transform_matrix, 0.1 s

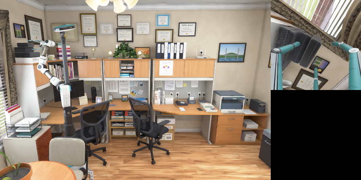R 291 -704 1194, 80 -60 -1, -2 -4 100, 134, tips 0 -74 200, 64 37 199, -64 37 199. Base. Camera 312 2292 1145, -48 -84 -24, -87 50 0
matrix: 0.595 -0.020 0.803 0.291 0.802 -0.039 -0.596 -0.704 0.043 0.999 -0.007 1.194; gripper: 0.134; thumb: 0.000 -0.074 0.200; index: 0.064 0.037 0.199; middle: -0.064 0.037 0.199
base: 0.000 0.000 0.000

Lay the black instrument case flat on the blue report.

matrix: 0.575 0.003 0.818 0.285 0.818 -0.002 -0.575 -0.706 0.000 1.000 -0.004 1.192; gripper: 0.135; index: 0.064 0.037 0.200; middle: -0.064 0.036 0.200
